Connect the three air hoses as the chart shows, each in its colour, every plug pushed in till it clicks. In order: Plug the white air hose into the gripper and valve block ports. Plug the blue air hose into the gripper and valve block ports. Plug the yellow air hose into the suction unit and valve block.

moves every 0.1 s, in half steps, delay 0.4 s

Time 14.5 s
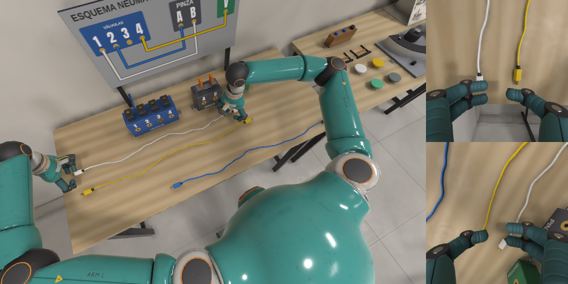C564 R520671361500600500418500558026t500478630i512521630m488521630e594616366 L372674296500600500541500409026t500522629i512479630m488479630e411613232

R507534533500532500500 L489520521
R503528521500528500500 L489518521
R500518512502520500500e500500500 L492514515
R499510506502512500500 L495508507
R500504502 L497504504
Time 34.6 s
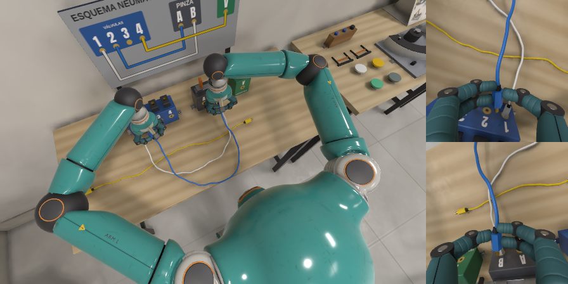C564 R507663360511599503403511478008t500485630i512507631m488512630e574613364 L442668333500600500423500436009t500516629i512492631m488487630e419610262

R491526523500490500500 L489522523
R493514517t500518488i500485491m500487493 L492510517500502502500
R495504509t500516490i500487493m500489495 L496504512
R497500506 L499500506502500500500
L498500502
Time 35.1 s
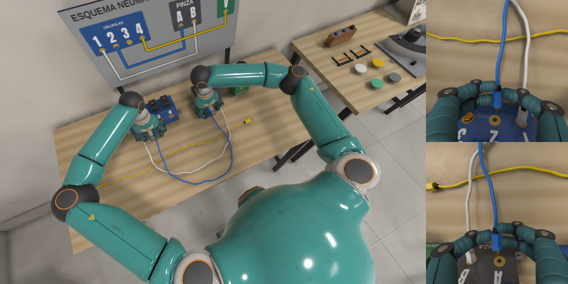C564 R497679367511599505410512457008t500485630i512507631m488512630e566621362 L439680340500600500411500454009t500516629i512492631m488487630e421617267

hold
hold
hold
R497498506500502500500 L497498506502500500500
R494498511 L495496509
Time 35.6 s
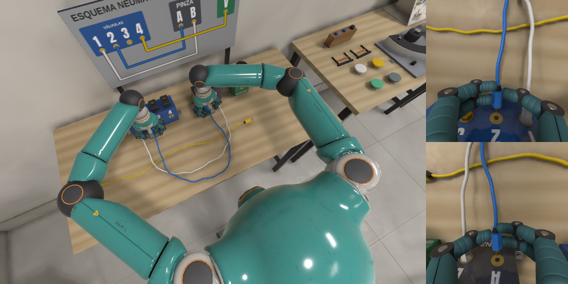C564 R496681370511599505411512456008t500485630i512507631m488512630e564622361 L438681343500600500411500455009t500516629i512492631m488487630e422618269

R494498511500502500500 L494496511502500502500
R497500510 L497498510
R495500509 L497500510
R495500509 L497500510
R497500506 L497500508
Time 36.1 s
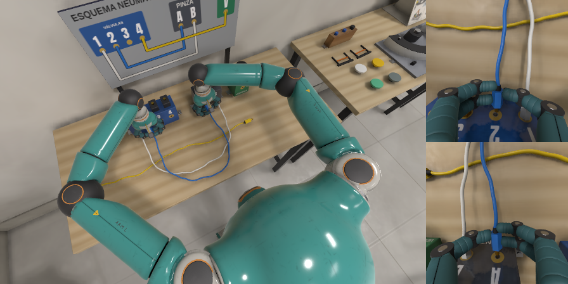C564 R495680372511599505411512457008t500485630i512507631m488512630e564622361 L437681344500600501411500455009t500516629i512492631m488487630e422618269

R497500506 L495500505
Rt500518488i500485491m500487493 Lt500483490i500514492m500513494
Rt500520486i500484490m500485492
Rt500521485i500482489m500484491 L497500504t500486491i500513493m500511494
Lt500488493i500511494m500510495
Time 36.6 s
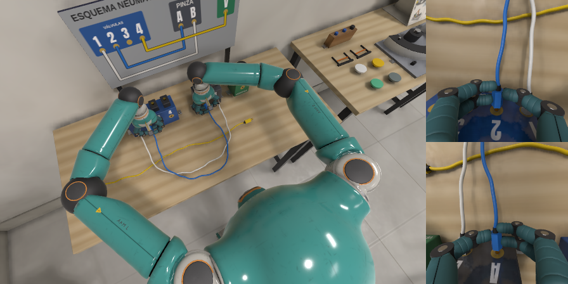C564 R494680373511599505411512457008t500485631i512507631m488512630e562622361 L436681346499600502411500455009t500516629i512492631m488487630e423618271

Lt500490495i500509495m500508497
R497500506502500500500 L497500506502498500500t500493497i500507497m500506498
R497500510 L497500510t500495498i500505498m500504499
R493500517 L492500517500498500500
R491500523 L487500522
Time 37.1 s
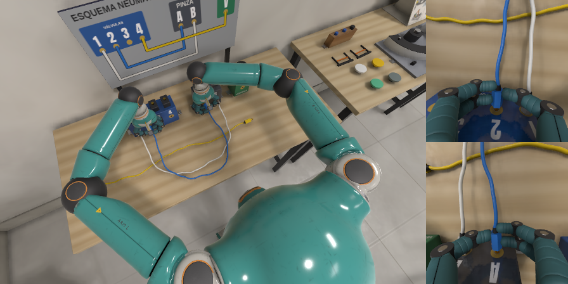C564 R494680373511599505411512457008t500485630i512507631m488512630e562622360 L436681346499600502411500455009t500515630i512492631m488487630e423618271

R491500523 L489502521
R491500523 L487500520
R491500523 L487502520
L487502518
R497500510 L493502507
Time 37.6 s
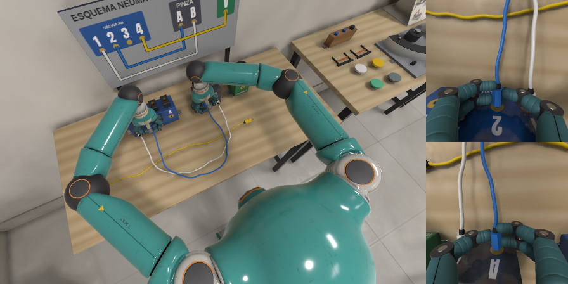C564 R494680375511599505411512457008t500485631i512507631m488512630e561623360 L436680348499600501411500455009t500516630i512491632m488487631e425619273

R499500504 L498502500
R502500500 L500504498
R502500498 L501504496
R502500498 L501502496
Ri500484490m500485492 L501502496
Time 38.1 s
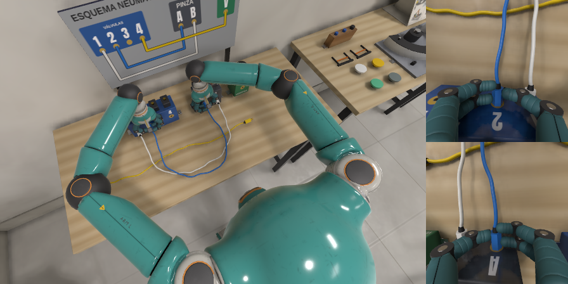C564 R493680376511599506411512457008t500485631i512507631m488512630e560623360 L435680349498600502411500455009t500515630i512491632m488487631e425619274

Rt500518489i500486492m500488494
Rt500519487i500485491m500486493
Rt500520486i500484490m500486492
Rt500514490i500491493m500491494 L500500498t500498498i500501498m500501499
R500498500t500503496i500504498m500501499 L500498500t500503499i500493498m500496499
R500496498t500494499i500513499m500508500 L500496500t500506499i500488498m500493499
R501492496t500493500i500514500m500508501 L502492498t500507500i500488499m500493500
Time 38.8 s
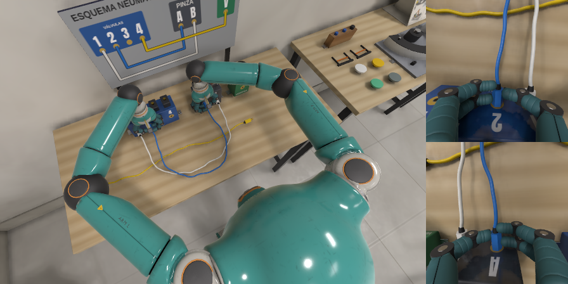C564 R493680376511599506411512457008t500485631i512507631m488512630e561623360 L435680348499600502411500454009t500515630i512491632m488487631e424619273

R501482492t500492501m500508501 L503482492t500504500i500493500
R504474488t500497500i500505501m500503501 L506472485
R507470481i500501500m500501500e510480503 L514466472
R510472475e516478504 L520466456500498500500e483474465
R514478470500508502500t500501500 L514474445500490500500e478474454
R516484470500518502500 L503484440500482498500
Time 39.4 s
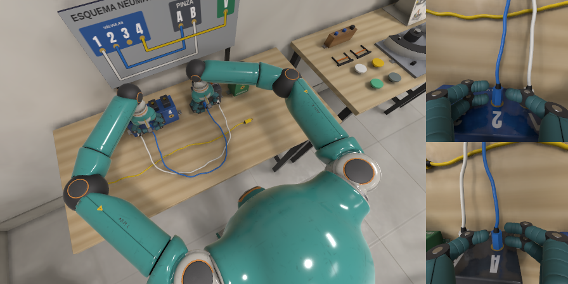C564 R494678375511599506411512457027t500477630i512521631m488521631e562621360 L436677347499600502411500454025t500522629i512479630m488480631e424617271

R520490471500528502500 L482496441498474498500
R526494473500532502500 L463500446498468498500
R531496478500534502500 L454502453498466498500
R535498483500536502500 L449504458498466498500
R536502489500536502500 L447506460498464500500
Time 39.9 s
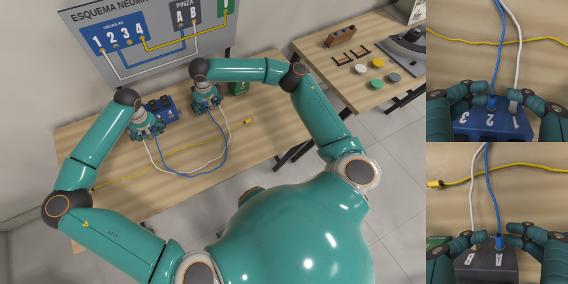C564 R497672367510599505407511465027t500478630i512521631m488521631e567617362 L438670334499600503416500446026t500522629i512479630m488479631e418612259

R537504493501534504500 L447504460500464500500
R539504497501534504500 L447504458500466500500
R538504499500536502500 L447506458498466500500e492492456
R538504499500536502500 L447506460498466500500
R538506501500534502500 L447504462500466498500
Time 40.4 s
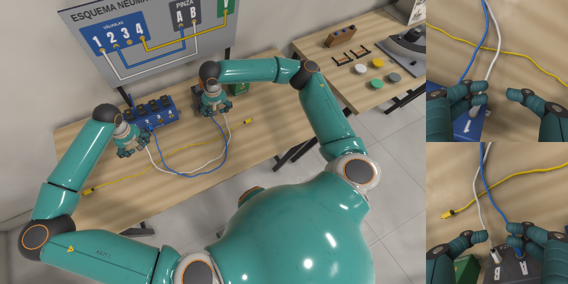C564 R505671362509600503401509495026t500478630i512521631m488521631e575617364 L426671323499600502436501424026t500522629i512479630m488479631e414612248

R540508502500534502500 L445506460500464498500
R538506501500534502500e542496502 L445504458500464500500
R538506501499534504500e542494500 L447504458498466500500
R538506503501536504500e545496498 L447506458498466500500
R540508504502536502500 L447506460500466500500
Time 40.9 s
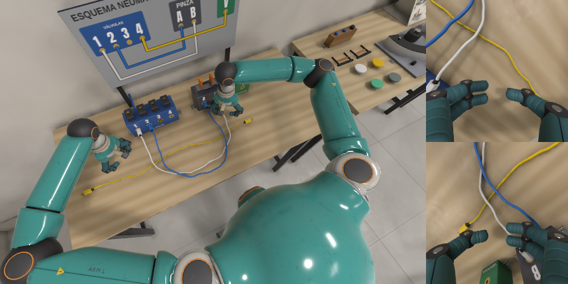C564 R516672362507600501404506528026t500478630i512521631m488521631e587618366 L412673311499600501464501407026t500522629i512479630m488479631e412611236

R538510501500534502500 L447506460500466500500
R536514499500534502500 L449508460500466500500
R536516501500536502500 L449512460500466500500
R532520501501534504500 L451522463500466498500
R528524500501534504500 L458530466500466498500
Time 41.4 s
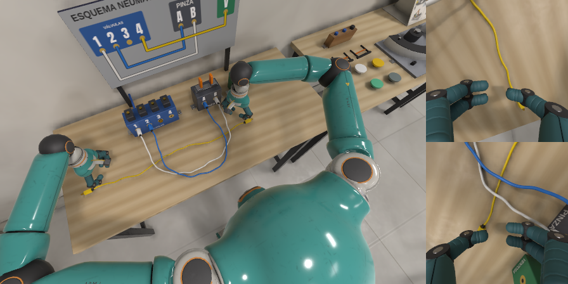C564 R527674363504600500419503558026t500478630i512521631m488521631e599617366 L397674300499600500497500400026t500522629i512479630m488479631e411610226

R520528499500532502500 L473532478500468500500
R514528498500526502500 L486530488498472500500
R508520499500518502500 L493522495498480500500
R504512499500512500500 L496512497500488500500
R502506498
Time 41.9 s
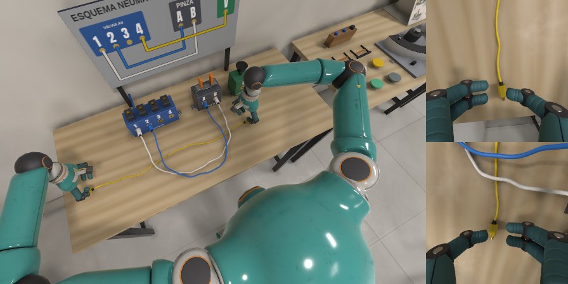C564 R536679363501600500442500581026t500478630i512521631m488521631e610619364 L384679289500600501529500404026t500522629i512479630m488479631e412611220

R500502498500502500500 L500502498
R500500500
hold
hold
R500510500 L498510498
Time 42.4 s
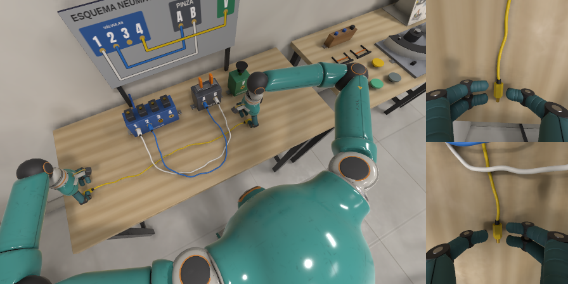C564 R538684362500600500456500590026t500478630i512521631m488521631e613620364 L382684287500600500544500410026t500522629i512479630m488479631e411612219

R500520502 L499518496500498500500
R502522502 L499522494
R502520500 L499522496
R500520498 L500520498
R498518500e496502501 L500518500
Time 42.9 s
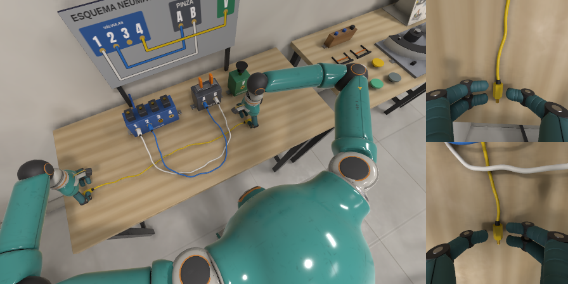C564 R538686362500600500456500590026t500478630i512521631m488521631e613621364 L382686286500600500545500411026t500522629i512479630m488479631e411613219

R500512500 L500512500e502496502
R502506500 L500506500
L500500500
hold
hold
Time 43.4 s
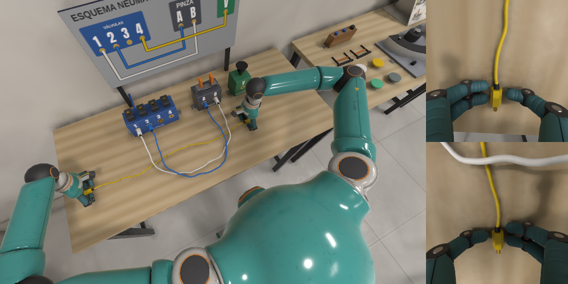C564 R538691362500600500456500590026t500478630i512521631m488521631e612623364 L381691286500600500545500411026t500522629i512479630m488479631e411614219

hold
Rt500505500i500495500m500495500 Lt500494500i500505500m500505500
hold
Ri500495500m500495500 Lt500495500i500505500m500505500
Rt500503500i500495500m500495500 Lt500497500i500505500m500505500
Ri500495500m500495500 Lt500501500i500505500m500505500
Rt500498500i500495500m500500499 Lt500503500i500505500m500500499
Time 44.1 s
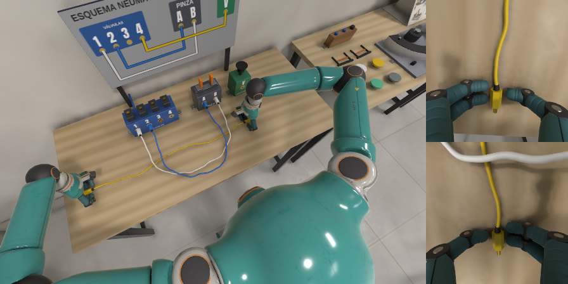C564 R538691362500600500456500590024t500479630i512520631m488520631e612623364 L381691286500600500545500411024t500521629i512480630m488480631e411614219

Ri500495500m500501499 Li500505500m500499499
Ri500495500 Li500505500
Ri500495500 Li500505500
Ri500495500 Li500505500
Rt500508497i500496497m500496498 Lt500494498i500502498m500503499
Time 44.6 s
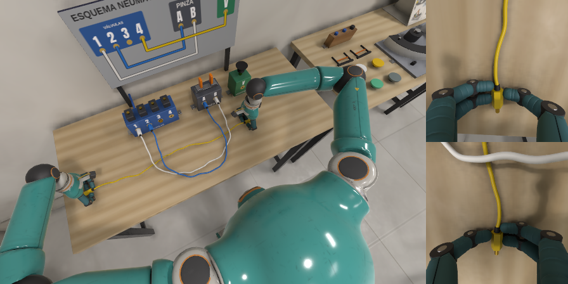C564 R538691362500600500456500590015t500482630i512512631m488515631e612623364 L381691286500600500545500411015t500519630i512489630m488485631e411614219

Rt500512494i500493495m500492496 Lt500487494i500507495m500508496
Rt500514493i500491494m500491496 Lt500482490i500512492m500513494
Rt500513493i500490494m500491496 Lt500482489i500514491m500513493
R500496500t500514492i500489493m500490496 L500496500t500486492i500512493m500511495
R500486500i500488493 L500486500
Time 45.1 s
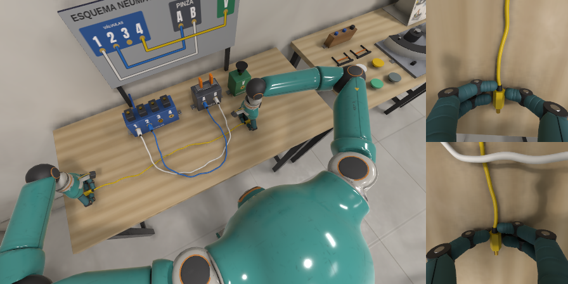C564 R538691362500600500456500590013t500481630i512508631m488515630e612623364 L381691286500600500545500411014t500519630i512492631m488485630e411614219

R500474500500496500500m500489495 L500470500500506500500t500488493i500511494m500509496
R500462500500488500500t500514491 L500454500500514502500t500490494i500510495m500508497
R500458500500478500500 L500438500498522502500t500492496i500508496m500506498
R500456500500472500500 L500422500496528501500t500494498i500506498m500504499
R500456500500468500500 L504410503498530500500t500496498i500504498m500503499
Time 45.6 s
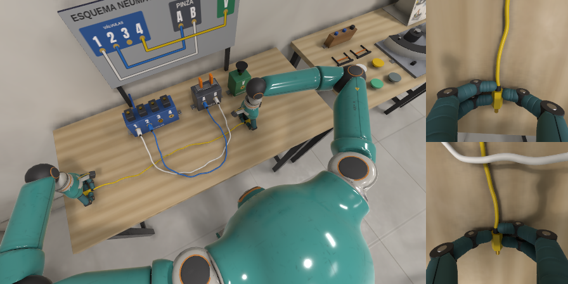C564 R538690362500600500456500590009t500485629i512509630m488513629e613623364 L381690286500600500545500411009t500515629i512492631m488487629e411613219

R500456500500468500500 L513402508498532500500
R500456500500468500500 L533416521496532501500i500505497
R502456500500468498500 L559444539496532501500
R502456502500468500500 L579472554496532501500e501488535
R501456504500468500500 L587492557498532502500
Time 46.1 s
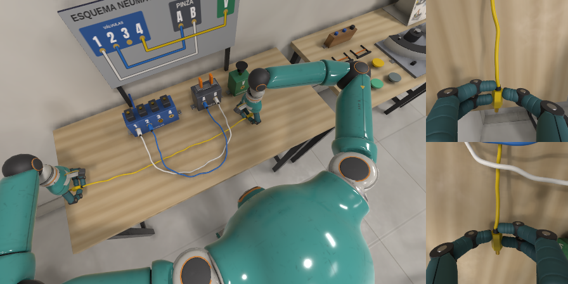C564 R538679362500600500438500578009t500485629i512509631m488513629e613618364 L382672286499600499525499403010t500516630i512491632m488486630e412609218

R503458508500468500500 L589502559498532500500
R506460513498468500500e501480496 L589506559496532499500
R509468521498468498500 L589504559496532499500
R514478532500468500500 L589502559498532500500
R515488536500468500500 L589504559498532500500e511498566
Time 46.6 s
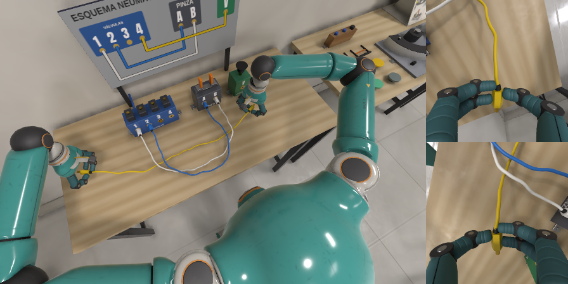C564 R538666363500600500417500556009t500485629i512509631m488513629e613614363 L398658297497600496495496400010t500516630i512491632m488486630e412606225

R517500539500468500500 L589504559498532500500e516496573
R514508540502468500500 L589504559498532500500e521498578
R514516540500468500500 L589506559498532500500
R511518538500468500500 L589502559498532500500
R507524535502468500500 L589502559498532502500
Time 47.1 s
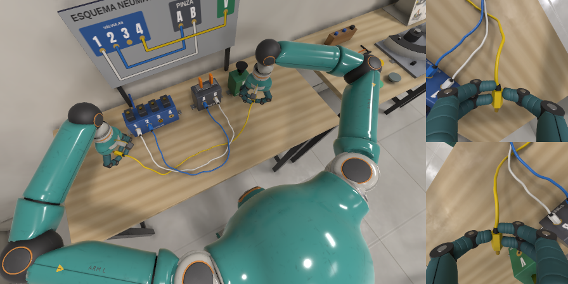C564 R541659369500600500404500528009t500485629i512509631m488513629e615611362 L423659314495600495465493407010t500516630i512491632m488486630e414607243

R504530529502468500500 L587506559498532502500
R500534526500468500500 L586510561498532500500e549502578
R497536524500468500500 L572528561498532500500e550508572
R493538519500468498500 L548554559500532500500
R492540517500468498500 L523570552500530500500
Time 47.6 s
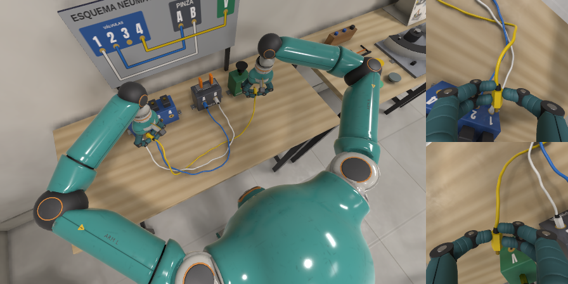C564 R544663380500600500400500498009t500485629i512509631m488513629e616613362 L447660330493600494438491422010t500516630i512491632m488486630e422607265

R490538517502472500500 L498570540500528502500
R491536519502478500500 L488558531500522500500
R489530523500484500500 L486540526500516500500
R489522521500490500500 L489524523500510500500
R492512515 L492512517
